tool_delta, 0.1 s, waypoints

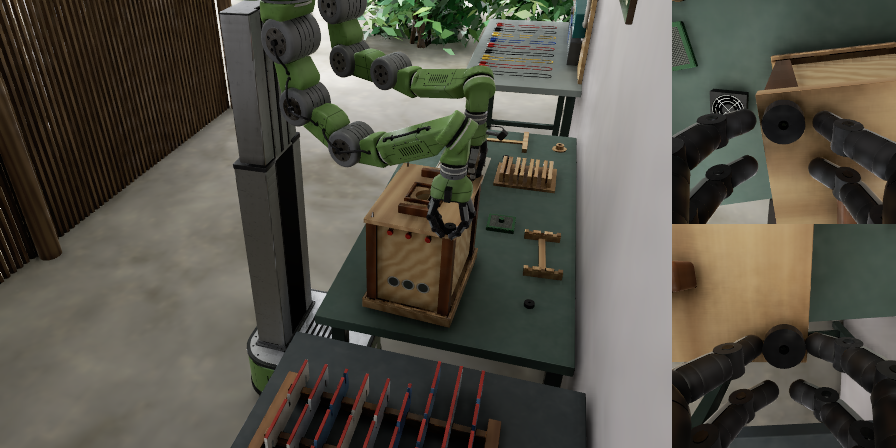R 240 777 1186, -1 100 0, 93 1 -37, 28, tips 18 -21 147, 18 22 147, -18 11 147, -18 -12 147. L 350 777 1486, 0 100 0, -51 0 -86, 37, tips 18 26 147, 18 -27 146, -18 -26 146, -18 26 146. Base. Camera 1085, -2 54 84, 100 4 0

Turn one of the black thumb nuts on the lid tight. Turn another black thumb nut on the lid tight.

R501499500500500500499t500499500i500500500m500492500r500507500 L500500500500500499501t500500500i500500500m500500500r500500500 B500500500
